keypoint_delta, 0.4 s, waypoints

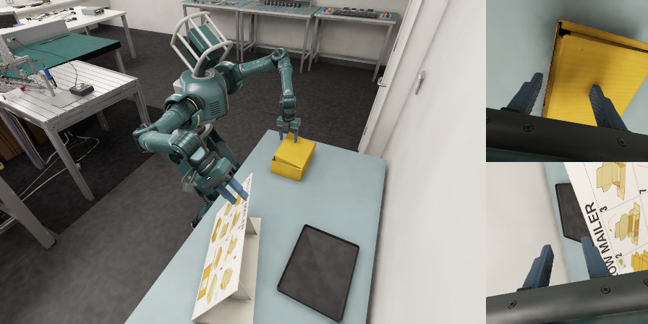R -20 579 508, 65 72 -24, -67 69 26, 40. L 229 819 1120, 9 99 -5, 89 -10 -45, 66. Base. Camera 926, -1 66 75, 100 1 0

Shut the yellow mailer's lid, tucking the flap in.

R499502494503494497505496496 L519514490454518522462485519 B500500500
